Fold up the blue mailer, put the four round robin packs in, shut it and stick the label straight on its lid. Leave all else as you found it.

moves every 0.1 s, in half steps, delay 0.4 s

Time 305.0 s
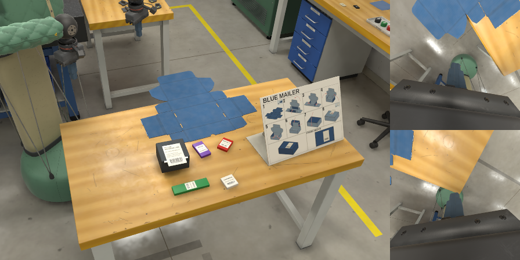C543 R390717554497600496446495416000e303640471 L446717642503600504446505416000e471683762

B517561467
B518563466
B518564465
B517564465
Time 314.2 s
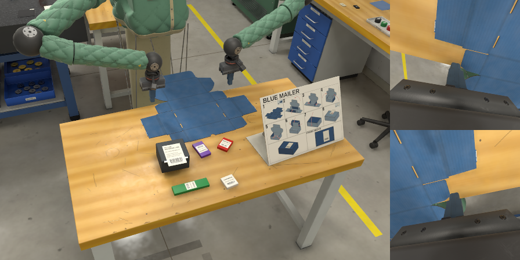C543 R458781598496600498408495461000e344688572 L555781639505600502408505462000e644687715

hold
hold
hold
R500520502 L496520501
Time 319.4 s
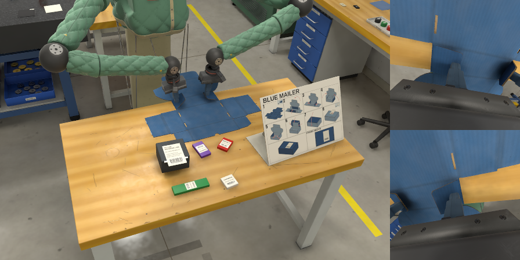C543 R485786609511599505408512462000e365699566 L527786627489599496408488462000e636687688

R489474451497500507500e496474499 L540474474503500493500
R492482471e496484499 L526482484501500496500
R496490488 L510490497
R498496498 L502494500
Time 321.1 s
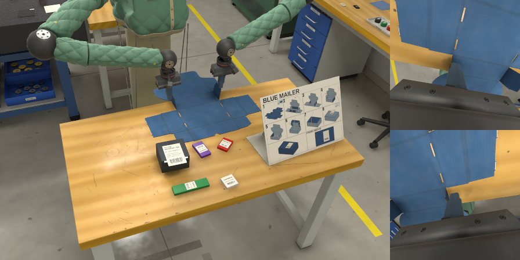C543 R479774595503600501408504461000e359687566 L542774622497600499408496462000e638677694

R507512402499500504500 L583512431501500494500e494500485
R507512402497500505500 L583512431501500494500
R509512400497502505500e531504491 L583512431501500494500
R508510404497502505500e533502491 L579512433501500494500
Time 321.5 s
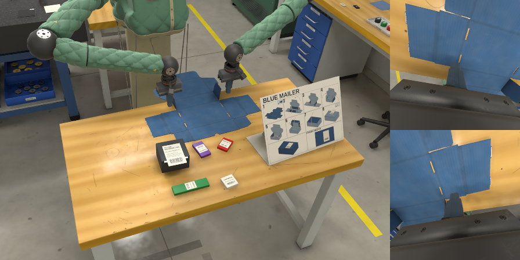C543 R481777576500600501408500461000e360686566 L557777608500600500408500461000e639675694

R506508418497500505500e531502491 L568510443501500496500
R503506439e527508494 L552506458501500496500
R502502463e521506495 L531502475
R500498484498500500500e517504495 L512498488
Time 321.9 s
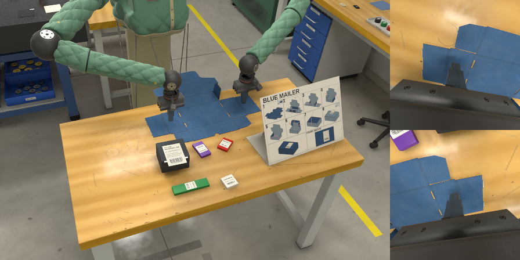C543 R483780555496600499407496462000e364686565 L575780593503600502408504461000e637675691

hold
R498496500 L500494500
hold
hold
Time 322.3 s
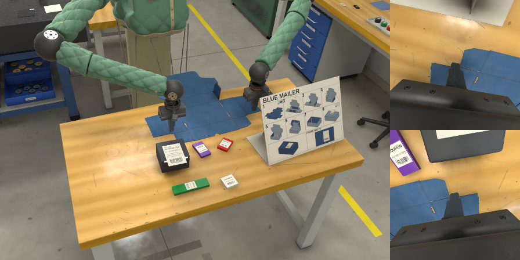C543 R484781548495600499408495462000e367686564 L582782588505600503408505462000e636676689

R500520502 L496520501
R504542501 L494540499
R506560499 L494556499500502500500e485530470
R506564499 L495560497e483532466
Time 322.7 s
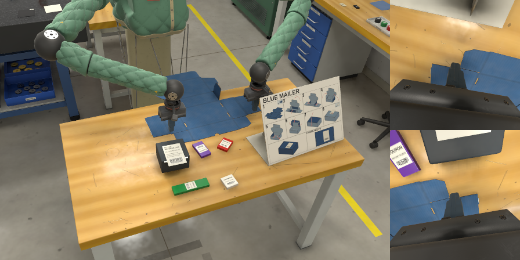C543 R484781548495600498408495462000e367686564 L582781588505600502408505462000e637676689

R504548501 L496548499
R501526504 L496528503
R509504507 L490506500
R516502510 L481500495
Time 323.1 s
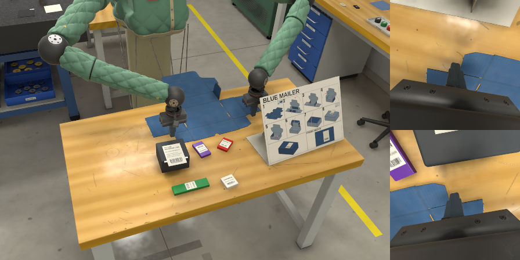C543 R485793547495600498408495462000e371692564 L581793587505600502408505462000e635681685

R513500508 L483498495
R507496503 L493494497
R507488503 L496488499
R507480503 L494478499
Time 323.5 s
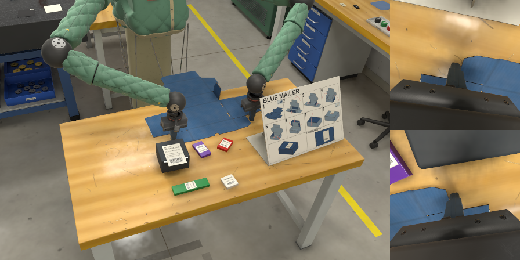C543 R487796548495600498408495462000e373694564 L579796587505600502408505462000e634683683

R507470507 L490468500
R509464509 L486464498
R514464510 L481464497e491490481
R511468508 L483466495e491490481
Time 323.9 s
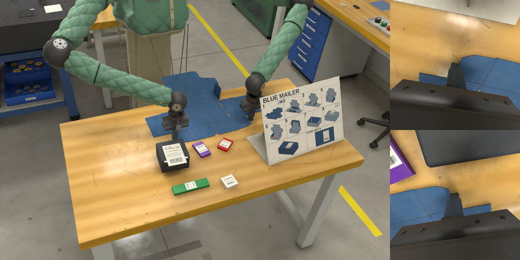C543 R488795548494600498408494462000e373693563 L579795587505600503408506462000e634683683

R498482500 L498480500e497500494
R481498493 L515498508e500510502
R478518491 L520520509e500518502
R485534496 L511534506e495524491
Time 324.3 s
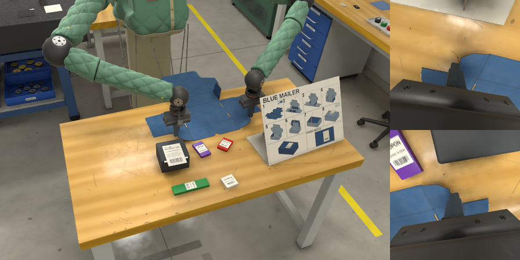C543 R489788549495600498408494462000e373691563 L577788586506600502408506462000e634679683

R492538499 L503534506e492524485
R498528502 L496526503e489522479
R507514505 L492516499
R511502506 L487502496
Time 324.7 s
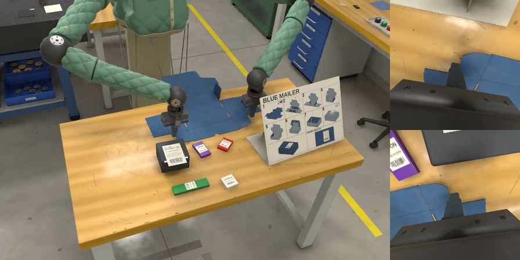C543 R486792548495600498408495462000e371692564 L580792587505600502408505462000e635681685

R511490506e523496494 L485488496
R509476507e517492495 L487476496
R513464508500500498500e512492496 L485466494498500502500
R518462509501500496500e512498498 L479462493497500505500
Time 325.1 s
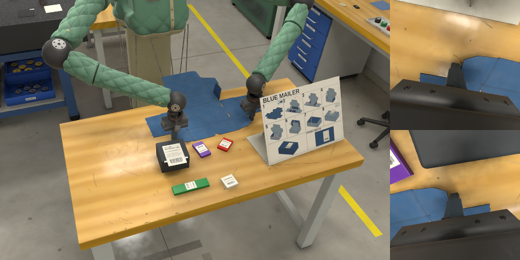C543 R487796548495600498408495462000e373695564 L579796587505600502408505462000e634683683

R524462513503498491500e514500498 L472462492497500507500
R533464515504498489500e516502498 L464462489497500509500
R543468520506500487500e520508497 L453466483494500513500
R552474524506500485500e524512496 L444472478492500515500
